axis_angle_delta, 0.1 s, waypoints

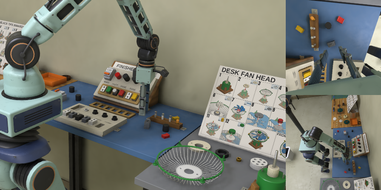R 465 -203 87, 0 0 -100, -94 -34 0, 46. Base. Camera -805 -987 704, 79 50 -35, 54 -84 5

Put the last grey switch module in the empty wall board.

position: 1.1 -1.3 -0.9; rotation: -0.49 -0.72 0.49 0.6
base: 0.0 0.0 0.0
